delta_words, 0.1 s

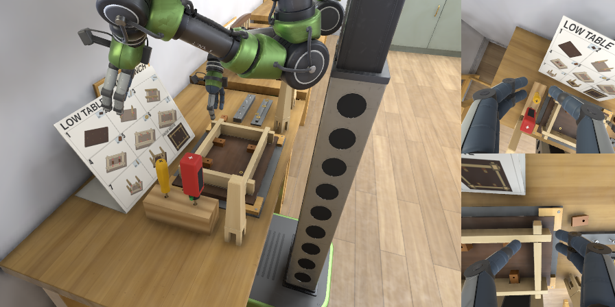R -54 538 947, 1 100 3, 24 -3 97, 55, tips 0 -36 145, 12 35 147, -12 35 147. L -235 293 556, -36 93 -2, 1 2 100, 33, tips 0 26 145, 12 -25 146, -12 -25 146. Base. Camera 1413, 0 61 79, 100 0 0

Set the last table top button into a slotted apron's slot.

R right 14 down 13 away 73 tipaway 1 ccw 1 tipright 1 open 1t500500501i500500500m500500500 L right 0 close 1t500499500i500501500m500501500 B500500500
